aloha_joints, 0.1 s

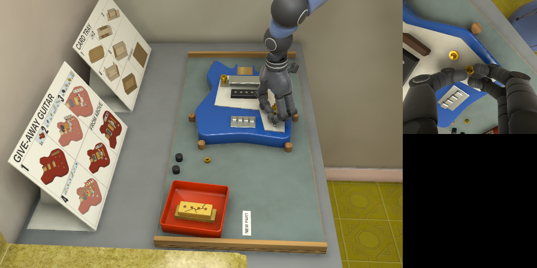R joints 119 43 -119 117 -74 16 17, 680 -248 63, -1 0 -100, -80 60 1, 4, tips 0 -16 159, 15 15 161, -15 6 158. Torso joints 547. Base. Camera 490 762 911, 29 -68 -67, -93 -35 -5
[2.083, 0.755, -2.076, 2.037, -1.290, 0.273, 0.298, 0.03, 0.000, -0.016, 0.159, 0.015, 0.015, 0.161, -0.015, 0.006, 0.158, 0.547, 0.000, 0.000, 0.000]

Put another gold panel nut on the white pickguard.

[2.093, 0.748, -2.093, 2.035, -1.278, 0.273, 0.595, 0.00, 0.000, -0.015, 0.158, 0.015, 0.013, 0.160, -0.015, 0.006, 0.158, 0.547, 0.000, 0.000, 0.000]
